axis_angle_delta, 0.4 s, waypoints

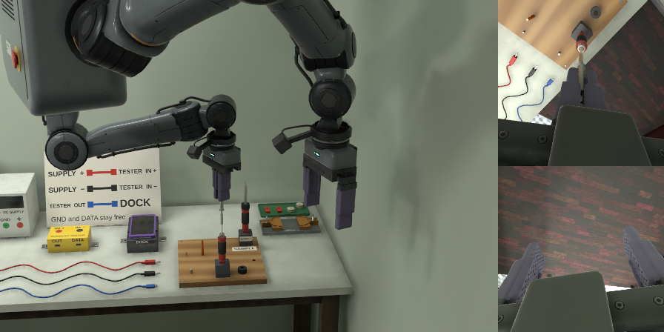R 350 -404 410, 0 0 -100, 0 -100 0, 94. L 376 107 234, 0 0 -100, 16 -99 0, 8. Base. Camera -292 -1397 948, 41 84 -36, 90 -44 0

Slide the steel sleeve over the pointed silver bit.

left position: 0.0 0.0 -4.0; rotation: -0.26 -0.94 0.21 0.1; gripper: 0.0
base: 0.0 0.0 0.0
